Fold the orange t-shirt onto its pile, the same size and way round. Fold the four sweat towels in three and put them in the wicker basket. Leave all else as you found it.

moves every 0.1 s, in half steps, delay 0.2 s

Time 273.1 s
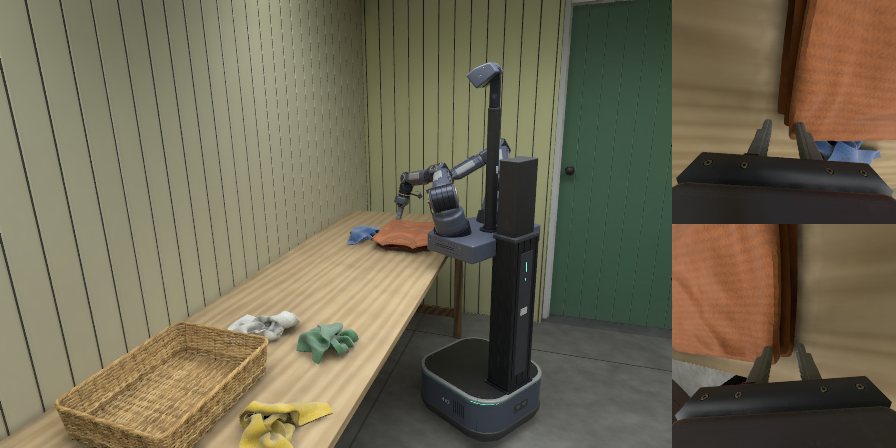C516 R627692886473592472532536588034e709597890 L576692908476597497463488408034e620617839

R502488502506502496500 L502488502508502495500
R502486502506500498500 L502484500508502493500
R502480500504500498500 L502480500508502493500
R500476500504500496500 L502476498506502494500
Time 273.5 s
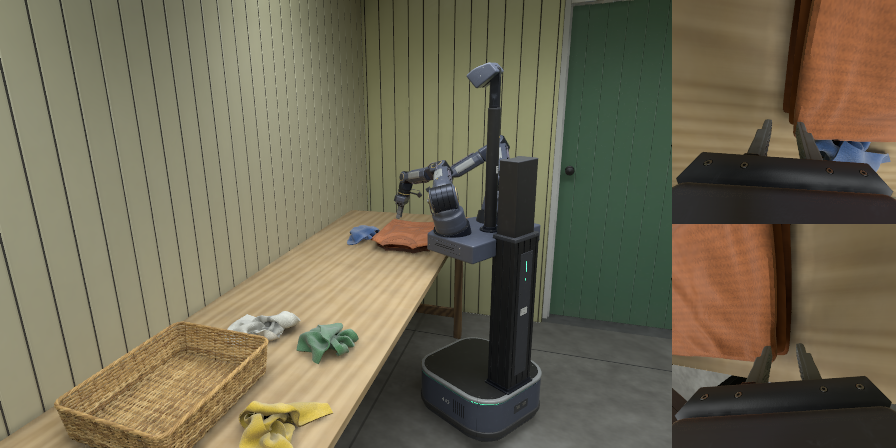C516 R627690887476594477535530589034e707593888 L577690909479598503461495408034e621614838

R500472500 L500472500506502494500
R500468500504500496500 L500468500505502492500
R502466500 L500464500505502492500
R500464500502502496500 L500464498506502494500
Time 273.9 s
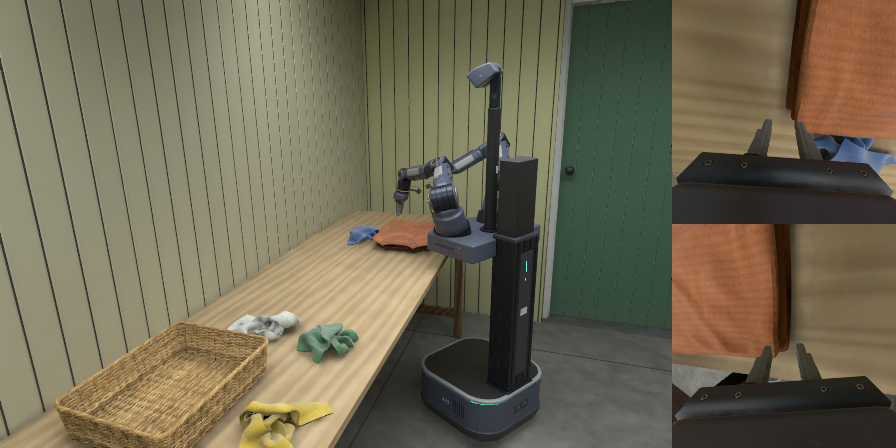C516 R627685888478595480535527589034e706589886 L577685910484598508459501409034e621609837

R500468500502502498500 L500466498506500496500
R498472498502500498500 L500474498504500496500
R500480498 L500480498
R500486498502500498500 L500486498502500498500
